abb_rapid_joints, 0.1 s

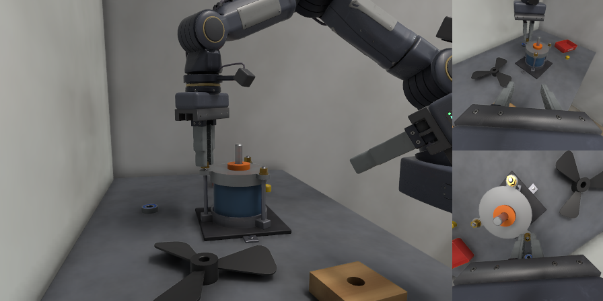R joints 17 45 17 72 -35 67 -116, 574 -295 126, 0 0 -100, 81 59 0, 12. L joints 21 43 40 123 -42 -7 -23, 443 -35 157, 35 -77 -53, -91 -41 0, 56. Torso joints 489. Base. Camera 790 268 235, -41 -90 -15, -91 42 -1
T_ROB_R: MoveAbsJ [16.7,44.8,17.4,72.0,-35.1,67.1,-115.9], vmax, fine, tool0;
T_ROB_R: g_MoveTo 12.1;
T_ROB_L: MoveAbsJ [21.3,43.4,40.2,123.3,-42.0,-7.4,-23.2], vmax, fine, tool0;
T_ROB_L: g_MoveTo 55.8;
Set_torso [488.9];
Set_base [0.0,0.0,0.0];

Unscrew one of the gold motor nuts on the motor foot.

T_ROB_R: MoveAbsJ [16.6,44.6,17.3,72.2,-34.9,67.1,-114.9], vmax, fine, tool0;
T_ROB_R: g_MoveTo 22.1;
Set_base [-0.2,0.0,0.0];
